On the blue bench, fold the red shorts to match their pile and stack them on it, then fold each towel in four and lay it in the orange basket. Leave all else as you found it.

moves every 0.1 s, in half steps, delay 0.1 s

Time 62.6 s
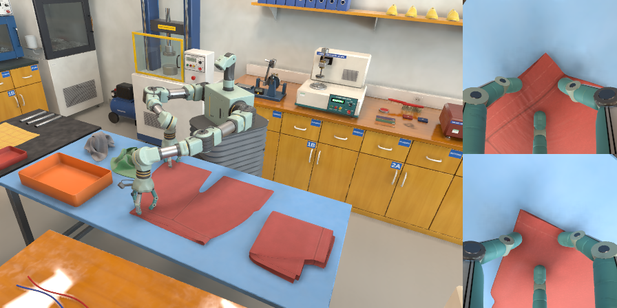C530 R432732626501600500590499456054t500465646i530517647m470517647e398659687 L417731526494598480419507558054t500535647i530483647m470483647e480669575

hold
Ri503500500 L504504505
hold
hold
L503504503
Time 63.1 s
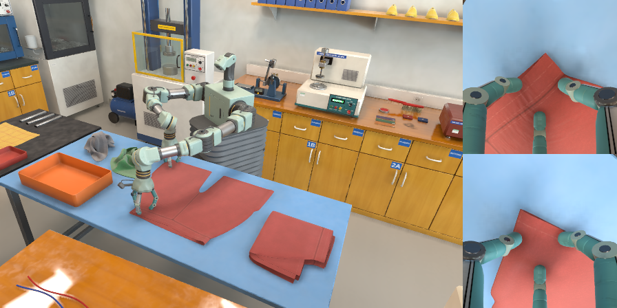C530 R432732626501600500590499456055t500465646i531518646m470517647e398659687 L417731526494598480419507558054t500535647i530483647m469482646e480669575

hold
Rm499500500
Ri502500501
L503506503m494499502
Ri501500501
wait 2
L504504505
hold
L504506505
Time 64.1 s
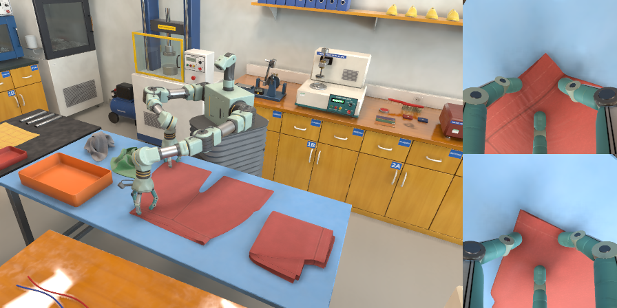C530 R432732626501600500590499456055t500465646i530518646m469518646e398659687 L417731526494598480419507558054t500535647i530483647m469482646e480669575

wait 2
L503504503
hold
Ri502500502m500500501
hold
L501506504
hold
Ri502501501
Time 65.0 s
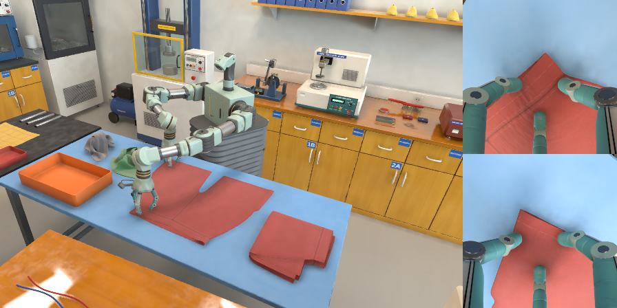C530 R432732626501600500590499456054t500465646i530517647m469518647e398659687 L417731526494598480419507558054t500535647i530483647m470483647e480669575

L503504503m493499502
Rm501500500
R501504502
hold
hold
Ri502501500m500500499
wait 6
Rm501500501
R499504504 Lm494498501
hold
hold
hold
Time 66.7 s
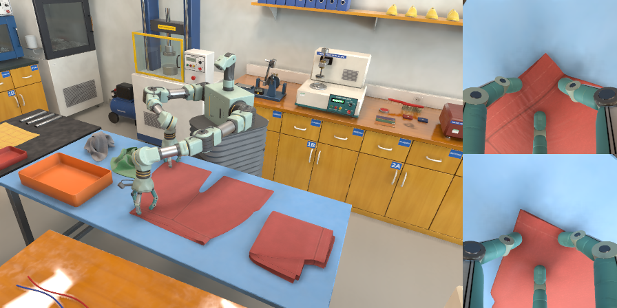C530 R432732626500600500590499456055t500465646i531518646m470518647e398659687 L417731526494598480419507558054t500535647i530483647m469482647e480669575

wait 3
L504506505
R501504502
hold
Rm500499500 L503504503
hold
hold
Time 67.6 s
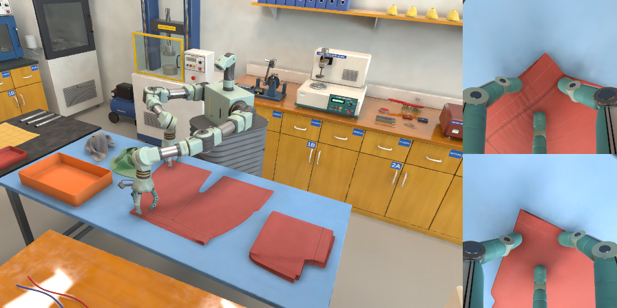C530 R432732626500600499590499456055t500465646i531518646m470518647e398659687 L417731526494598480419507558054t500535647i530483647m470482646e481669575

R499502504i501501501
hold
R499504504
hold
hold
Lm493499502
R501502502 L503506503
hold
R501504502
Ri501500501 L504504505
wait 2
R499502504 L501506504
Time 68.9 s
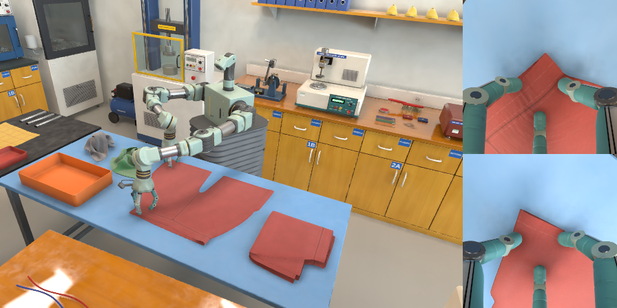C530 R432732626501600500590499456054t500465646i531517647m470517647e398659687 L417731526494598480419507558054t500535647i530483647m470483646e480669575

hold
R499504504
L504504505
Lm494498502
R499502503m501500500
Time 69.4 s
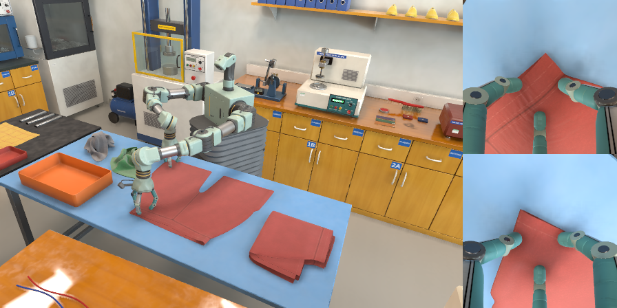C530 R432732626501600500590499456054t500465646i530517647m469517647e398659687 L417731526494598480419507558054t500535647i530483647m470482647e480669575

Ri502501501
L503506503
hold
L503504503
R501504502 Lm493499502
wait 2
R501502504
hold
Rm500500499
L503506503
hold
R499504503i502501500 L503504503
Lm493498502
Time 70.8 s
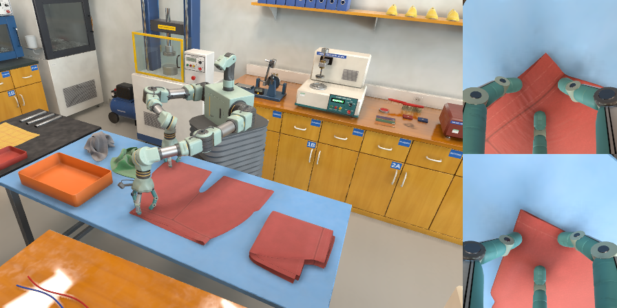C530 R432732626501600500590499456054t500465646i530518647m469518646e398659687 L417731526494598480419507558054t500535647i530483647m470483647e480669575

Rm500500501
R501502502
Ri502500501
hold
R501504502
Lm493498501
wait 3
R499502504 L504506505
hold
R499504504
hold
L503504503
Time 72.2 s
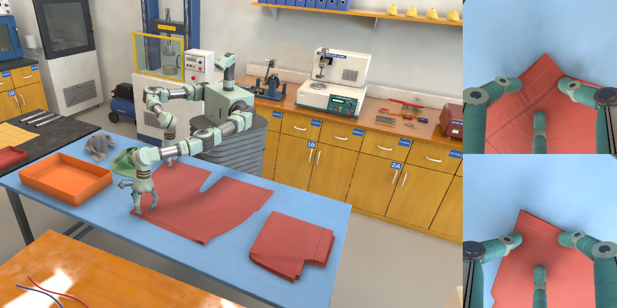C530 R432732626500600500590499456054t500465646i531518646m470518647e398659687 L417731526494598480419507558054t500535647i530483647m470482646e481669575

Lm493499502
Rm499500501
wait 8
Rm498500500
L503506503
hold
R501502502
R501504502
hold
L504504505
hold
L504506505
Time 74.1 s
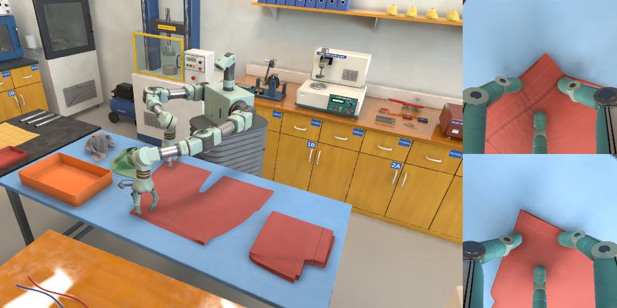C530 R432732626500600500590499456055t500465646i530518646m469517646e398659687 L417731526494598480419507558054t500535647i530483647m469483647e480669575

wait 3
L503504503
hold
hold
L501506504
Ri501500502m499501501
hold
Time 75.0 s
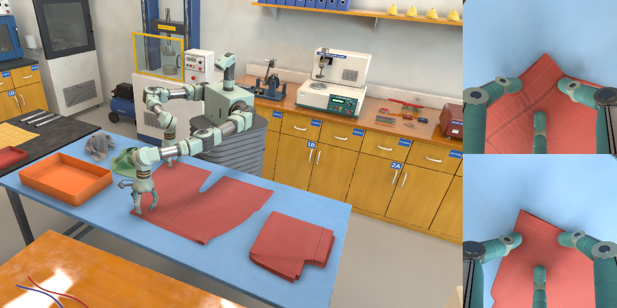C530 R432732626501600500590499456055t500465646i531517646m469517646e398659687 L417731526494598480419507558054t500535647i530483647m470483647e480669575

hold
R499504503i502501501 L504504505
Rm500501500
L503506503
Lm492498501
hold
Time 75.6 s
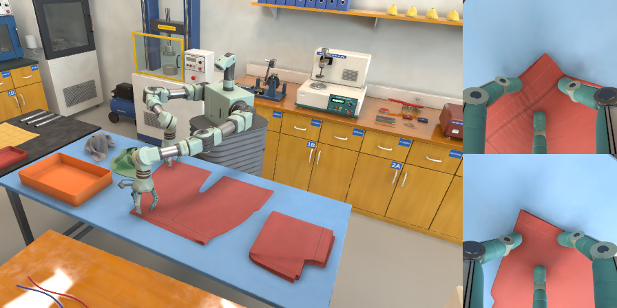C530 R432732626501600500590499456054t500465646i530517647m469518647e398659687 L417731526494598480419507558054t500535647i530483647m470482647e481669575

R501502502
Ri502501500 L504504505
R501504502
L504504505
hold
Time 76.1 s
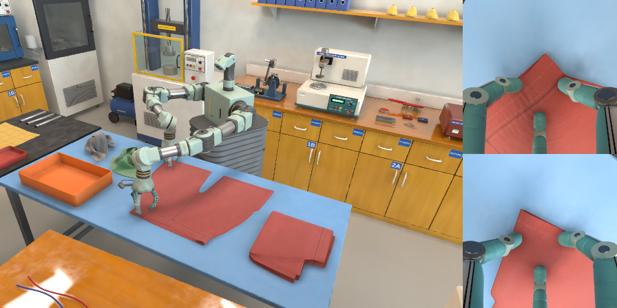C530 R432732626501600500590499456055t500465646i531518647m470518647e398659687 L417731526494598480419507558054t500535647i530483647m469482646e481669575

L503506503m493499502
hold
L503504503
hold
Lm493499503
L503506503
hold
Rm499500500 L503506503
R501506502
hold
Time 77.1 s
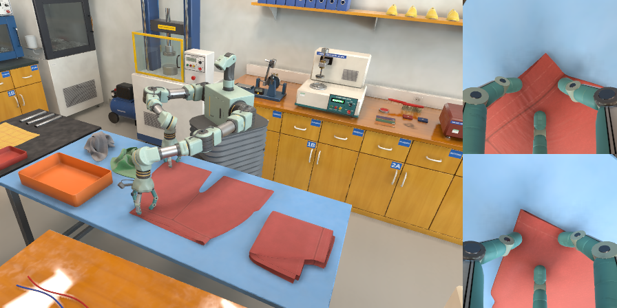C530 R432732626500600500590499456055t500465646i531518646m469518646e398659687 L417730526494598480419507558054t500535647i530483647m469483647e480669575

R501504502 L504504505
Lm493498501
L503506503
hold
R499504504 L503504503
hold
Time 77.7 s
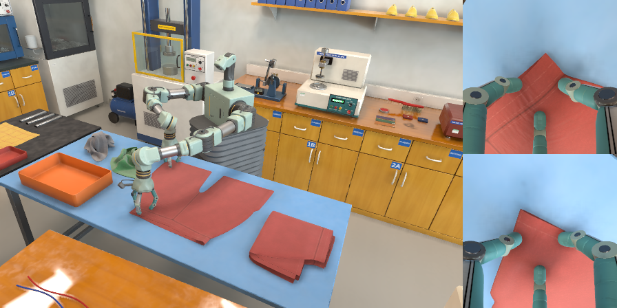C530 R432732626501600500590499456055t500465646i531517646m470517646e398659687 L417731526494598480419507558054t500535647i530483647m469482647e481669575

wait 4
Rm500500501 L503506503
hold
L503504503
hold
hold
Ri502500501
L503506503
hold
Lm494498501
R501504502 L504504505
hold
Ri501500501
L503504503
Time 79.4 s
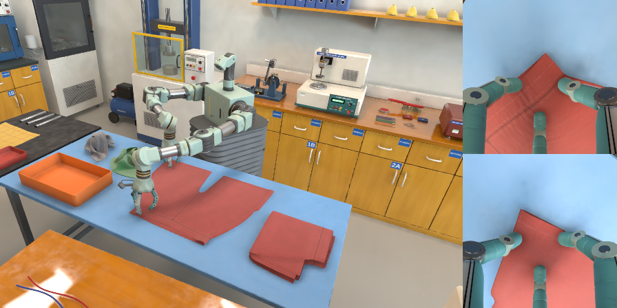C530 R432732626501600499590499456055t500465646i531518647m470518647e398659687 L417731526494598480419507558054t500535647i530483647m470482646e481669575

Rm499500500
hold
L503506503
hold
hold
L503504503
hold
hold
Ri501501501 Lm494498502
L503506503
hold
L503504503
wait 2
L503506503
hold
Rm500501500
L503504503
Lm494499503
hold
L503506503
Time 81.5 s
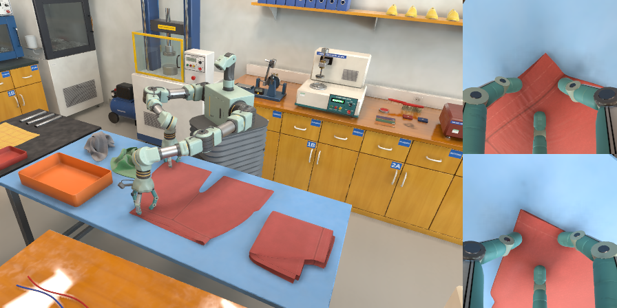C530 R432732626501600500590499456054t500465646i530517647m469518646e398659687 L417731526494598480419507558054t500535647i530483647m470482647e480669575

hold
L503506503m493498501
hold
Ri502501500
L503504503
hold
hold
hold
Ri501501501
hold
L503506503
Lm493499501
Rm499500501 L503504503
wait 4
Ri501501501 L503506503
Lm494498501
L504504505
hold
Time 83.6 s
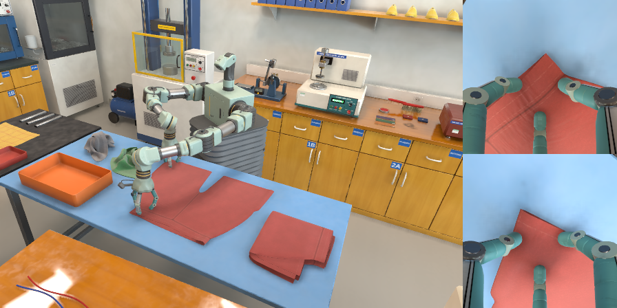C530 R432732626500600500590499456055t500465646i531517646m470517647e398659687 L417731526494598480419507558054t500535647i530483647m469483646e480669575

hold
L503506503
hold
L503504503
Lm494499502
hold
hold
L503506503
hold
Rm499501500 L503504503
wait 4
L503506503
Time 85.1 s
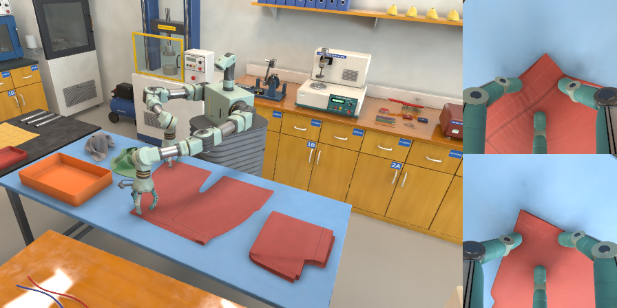C530 R432732626501600500590499456055t500465646i530518647m469518646e398659687 L417731526494598480419507558054t500535647i530483647m469482646e481669575

hold
L503504503
hold
hold
hold
Ri501502502
hold
Lm494498503
L503506503
Rm500500501
Ri502501501 L503506503
Lm493498501
Ri502501500
L503504503
R499504503
L503504503
Rm499500500
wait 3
Rm499500500
Lm494498501
hold
hold
R501504504
hold
L503506503
hold
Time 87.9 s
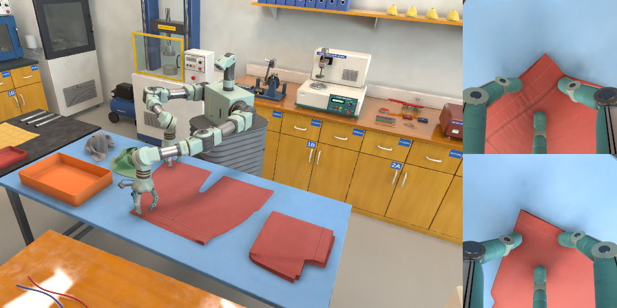C530 R432732626500600500590499456055t500465646i530518647m469518647e398659687 L417731526494598480419507558054t500535647i530483647m469482647e481669575

L503504503
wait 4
Rm500499500
R501502502
hold
R501504502
hold
L504506505
hold
hold
hold
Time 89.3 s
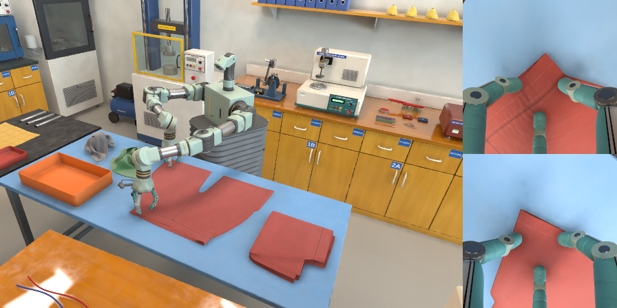C530 R432732626500600500590499456055t500465646i530518646m469517646e398659687 L417731526494598480419507558054t500535647i530483647m470482646e481669575

L503504503m494499502
hold
hold
hold
R501500502
R499502503
Rm501500500
R499500503
Ri502501501
Rm500500501
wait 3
Ri502500500
Lm493499502
hold
Ri501500500
Rm500500499
hold
Lm493499501
Rt500496500i504502501m496502500
Ri505502501m495502500
Rm495502500
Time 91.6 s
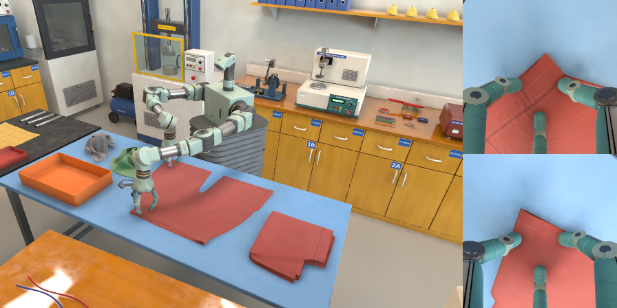C530 R432732626500600500590500456057t500463646i531518646m469518646e398659687 L417731526494598480419507558054t500535647i530483647m469482646e481669575

Ri506502500m496502500
Rt500504500i498499500m502499500
R501502504i497498500
Rt500505500 Lm494500502
Rt500505500i496498500m504498500
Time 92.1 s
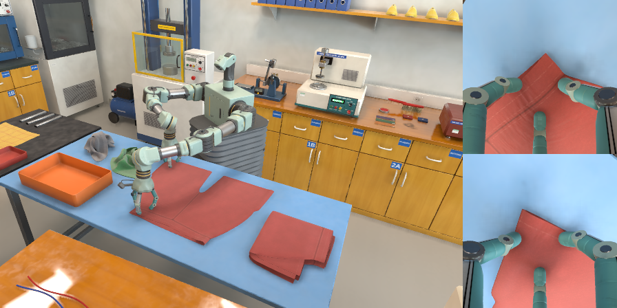C530 R432732626500600500590500456057t500465646i531518646m467519646e398659687 L417731526494598480419507558054t500535647i530483647m469482646e481669575

Rt500505500i496498500
Rt500505500m504498500
Rt500505500i497498500m504498500
Rt500505500i497498500
Rt500505500m504498500
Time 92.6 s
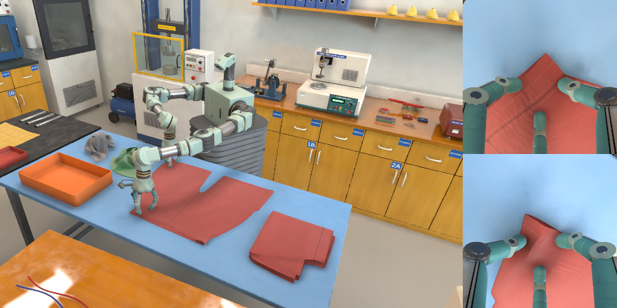C530 R432732626500600500590500456047t500472647i527516646m470518646e398659687 L417731526494598480419507558054t500535647i530483647m470483647e481669575

Rt500505500i497498500m504498500
Rt500505500i497498501m504498500
Rt500505500m504498500
Rt500505500i497498500m504497500 Lm493499502
Rt500505500i496497500m504497500
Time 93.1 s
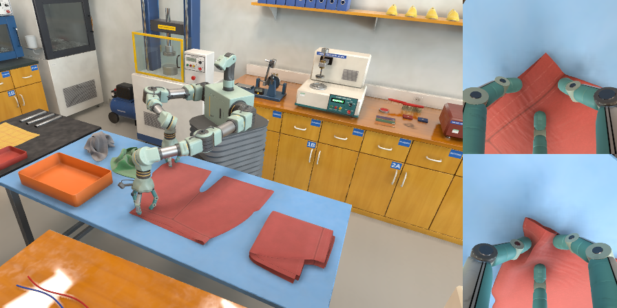C530 R432732626500600500590500456038t500479647i524514647m472516647e398659687 L417731526494598480419507558054t500535647i530483647m470483647e481669575

Rt500505500i496497500m505497500
Rt500505500i496497500
Rt500505500i496497500m505497500
Rt500505500i496497500m505497500
Rt500505500i496497500m506497499
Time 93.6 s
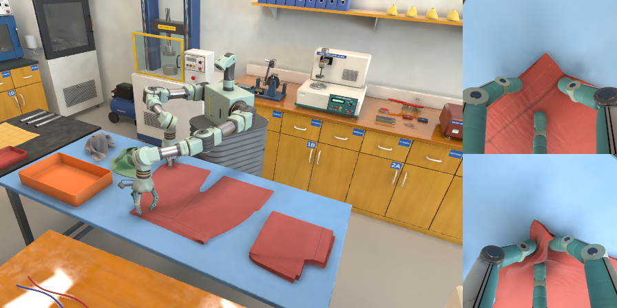C530 R432732626500600499590499456027t500486647i519511647m475514647e398659687 L417731526494598480419507558054t500535647i530483647m470483647e481669575

Rt500505500i496497500m506497499
Rt500506500i496497500m506497499
Rt500506500i496497500
Rt500506500i496497500m506497500
Rt500507499i495497499 Lm493498501
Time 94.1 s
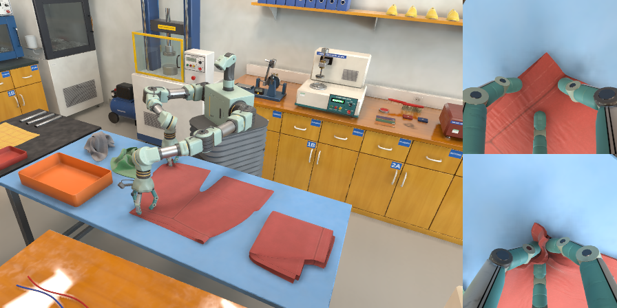C530 R432732626500600499590500456016t500493648i514509647m479512647e398659687 L417731526494598480419507558054t500535647i530483647m469483647e481669575

Ri495496500m506497499
Rt500503499m502499499
Rt500504498i498497498m504497498
Rt500517490i483488488m520488489
Rt500528481i470480475m533481477
Rt500534472i463475463m539477466 Lm494499502
